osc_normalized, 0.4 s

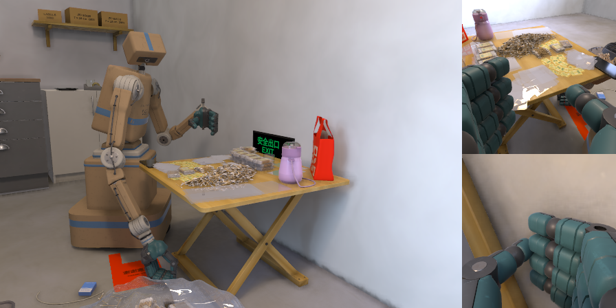R 342 -542 24, 50 -17 -85, -86 -1 -50, 0, tips 0 -19 181, 43 -2 174, 14 -2 174, -14 -2 174, -43 -2 174. L 469 7 642, 9 -97 -24, -100 -9 0, 75, tips 0 52 180, 43 -49 184, 14 -49 184, -14 -49 184, -43 -49 184. Camera 591 -1979 883, 2 98 -20, 100 -1 1

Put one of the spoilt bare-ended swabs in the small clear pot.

[-0.035, -0.018, 0.156, -0.412, 0.149, 0.800, 0.99, 0.000, 0.000, 0.000, 0.000, 0.000, 0.000, 0.000, 0.000, 0.000, 0.000, 0.000, 0.000, 0.000, 0.000, 0.000, 0.000, 0.000, 0.000, 0.000, 0.000, 0.000, 0.04, 0.000, 0.000, 0.000, 0.000, 0.000, 0.000, 0.000, 0.000, 0.000, 0.000, 0.000, 0.000, 0.000, 0.000, 0.000]
